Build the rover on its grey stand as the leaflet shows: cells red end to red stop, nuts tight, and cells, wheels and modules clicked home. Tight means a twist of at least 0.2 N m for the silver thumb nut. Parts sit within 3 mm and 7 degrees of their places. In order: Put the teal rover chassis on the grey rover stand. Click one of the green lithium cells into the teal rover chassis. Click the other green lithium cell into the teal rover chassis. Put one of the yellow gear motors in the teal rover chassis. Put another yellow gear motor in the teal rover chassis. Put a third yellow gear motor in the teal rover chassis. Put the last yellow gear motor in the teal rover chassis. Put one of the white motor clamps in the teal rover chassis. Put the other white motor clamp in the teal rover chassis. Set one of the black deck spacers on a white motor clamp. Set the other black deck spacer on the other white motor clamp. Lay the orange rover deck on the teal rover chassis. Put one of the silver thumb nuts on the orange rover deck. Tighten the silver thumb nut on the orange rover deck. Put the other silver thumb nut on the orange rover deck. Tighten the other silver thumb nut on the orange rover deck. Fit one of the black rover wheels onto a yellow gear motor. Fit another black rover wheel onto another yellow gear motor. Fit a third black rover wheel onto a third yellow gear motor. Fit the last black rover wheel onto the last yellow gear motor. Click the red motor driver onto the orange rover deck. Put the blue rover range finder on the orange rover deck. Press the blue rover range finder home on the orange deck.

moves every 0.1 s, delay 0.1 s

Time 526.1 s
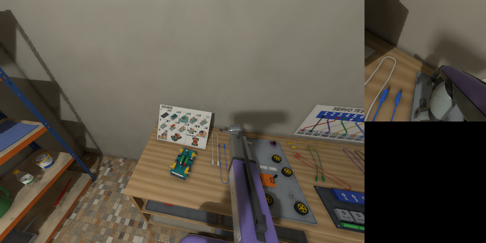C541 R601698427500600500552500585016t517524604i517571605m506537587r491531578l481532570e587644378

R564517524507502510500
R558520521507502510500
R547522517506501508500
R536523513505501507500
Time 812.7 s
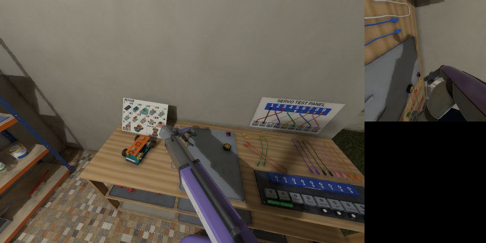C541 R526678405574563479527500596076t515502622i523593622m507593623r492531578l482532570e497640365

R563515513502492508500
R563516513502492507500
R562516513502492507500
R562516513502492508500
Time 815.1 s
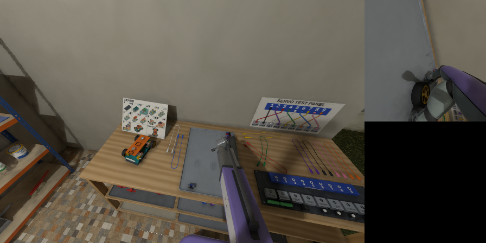C540 R590712422555584501498500600076t515502622i523593622m507593623r492531578l482532570e563661370

R500499499t500501500i500498500m500498500
Rt500505500i500495501m500495500
Rt500508500i500492501m500491500
Rt500510500i500490500m500490500
Rt500509500i500489500m500489500
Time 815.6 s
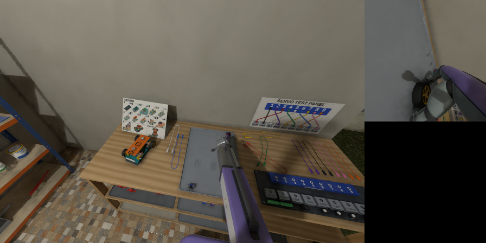C540 R590712422555584501498500600059t515510622i523584623m507584623r492531578l482532570e563661370

Rt500507500i500491500m500495500
Rt500498500i501500500m499500500
Rt501507499i500497500m499496499r500500498l501500499
Rt501518497i499492499m499490498r500499496l501499496
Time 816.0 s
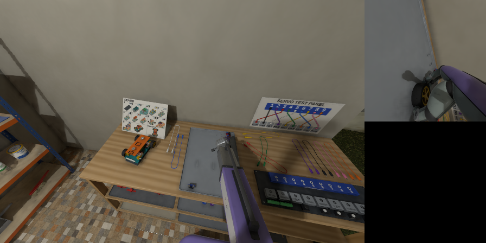C540 R590712422555584501498500600054t515511622i524580623m506581623r492531578l482532570e563661370

Rt502525495i498487499m500487497r500499496l502499496
Rm500487497r500499496l502499496
Rt502527494i499483498m500483496r500499496l502500496
Rr500499496l501499496
Rr500499496l501499496
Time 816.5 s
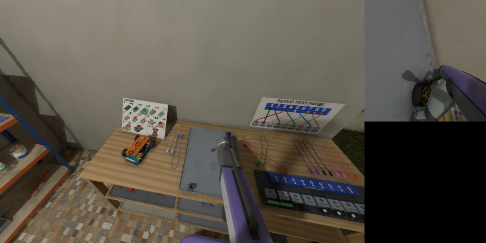C540 R590712422555584501498500600051t515513622i524578623m506580623r492530573l484531563e563661370

Rt502528493r500499496l500499496
Ri498485498r500499496
R499493498t502527493r500499496
R496481497500500501500r500500496l500501498
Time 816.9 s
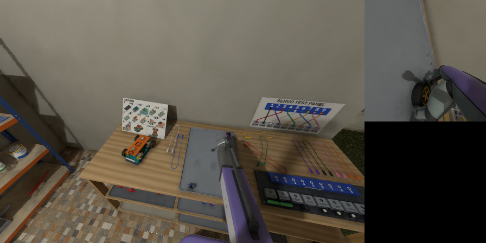C540 R590712422555584501498500600051t515513622i524578623m506579623r492528568l483530559e563660370

R481475493501501506500
R460480487501503513500
R444488481500504518500t501527493r500500497
R437491479500505520500
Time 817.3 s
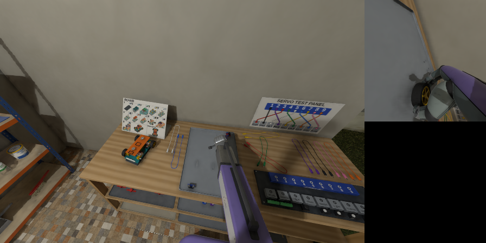C540 R575704417542591500502499600051t515513622i524578623m506579623r492529565l483531557e556651365

R436491478500505520500
R437491478501505520500
R438492478501505520500
R438492478502505521500
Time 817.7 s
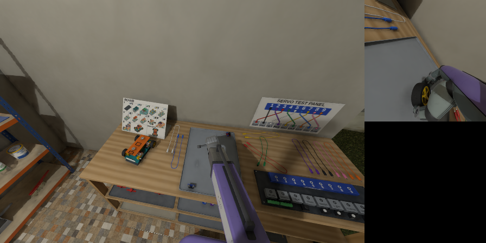C540 R549702409517599499509499600051t515513622i524578623m506579623r492528564l483531557e543646356

R437492478502505521500
R437492478502505521500
R436493478503505521500
R437493478503505521500
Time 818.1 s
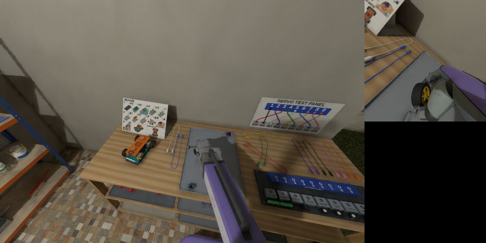C541 R522702398489599503516499599051t515513622i524578623m506579623r492528564l483531557e531647344

R438494478503505520500
R438494477504504520500
R437494477504504520500
R436494478505505521500
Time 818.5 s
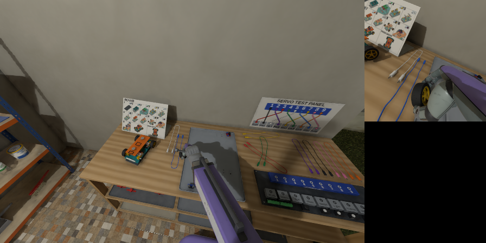C541 R496699389464593509523499597051t515513622i524578623m506579623r492528564l483531557e519648333

R437496480505505521500
R435498480505505521500
R435501483505504520500
R434505486506504519500
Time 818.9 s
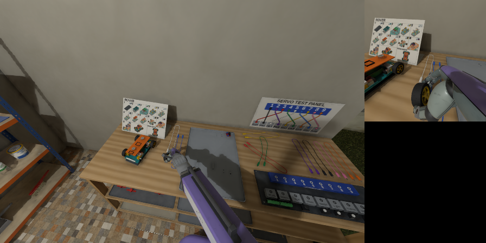C541 R469698382441579519530500595051t515513622i524578623m506579623r492528564l483531557e505653324

R437510491506504518500
R442515495505504516500
R450518500504503514500
R459519504504502511500
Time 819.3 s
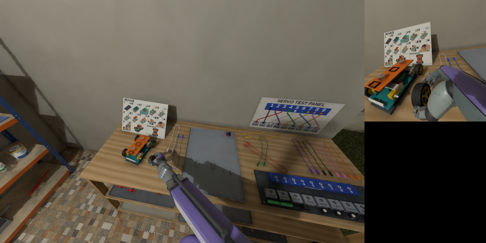C541 R446703381428563528536500593051t515513622i524578623m506579623r492528564l483531557e489665321

R468518506503501508500
R479515506502501506500
R488509505
R496504502i497484498m501485497
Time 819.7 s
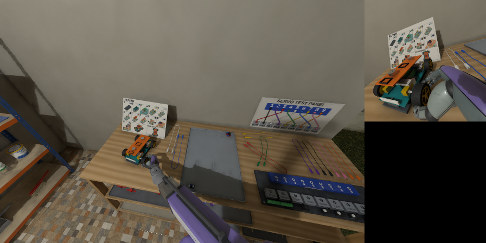C541 R435709383423556531537500593051t515513622i524578623m506579623r492528564l483531557e481674324

hold
hold
hold
hold
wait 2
